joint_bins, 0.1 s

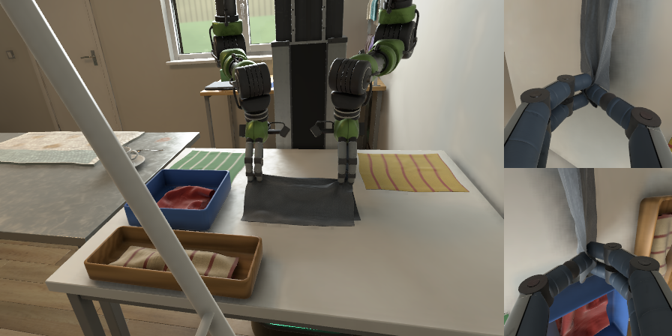R joints -23 -17 106 5 -100 24, 369 -115 94, 47 0 -88, 88 0 47, 0, tips 0 -4 144, 12 7 146, -12 7 146. L joints -26 -17 106 5 -100 27, 367 105 95, 47 0 -88, -88 -1 -47, 0, tips 0 7 145, 12 -5 147, -12 -5 146. Torso joints 777. Base. Camera 1071 42 451, -88 -21 -42, -19 98 -7

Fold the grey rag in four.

126 125 126 128 133 129 0 128 128 128 128 128 128 128 128 128 126 126 125 129 132 129 0 128 128 128 128 128 128 128 128 128 128 128 128 128
